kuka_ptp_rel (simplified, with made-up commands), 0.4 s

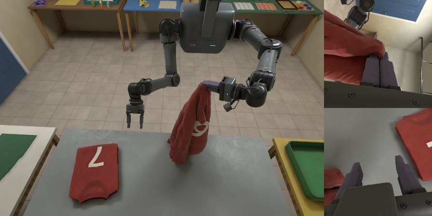R joints 29 -11 34 102 -5 -83 -31, 633 -400 1097, 70 0 -71, 0 -100 0, 60. L joints 100 11 -99 42 -17 90 -14, 595 -54 1392, -49 -84 -21, -10 -18 98, 6. Torso joints 535. Base. Camera 1201 -211 1937, -64 -4 -76, -6 100 0

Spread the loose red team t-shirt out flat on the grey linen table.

L: PTP_REL {A1 -1.50, A2 7.83, A3 -1.75, A4 6.98, A5 0.39, A6 -1.50, A7 -2.66}
L: GRIP(0.3)
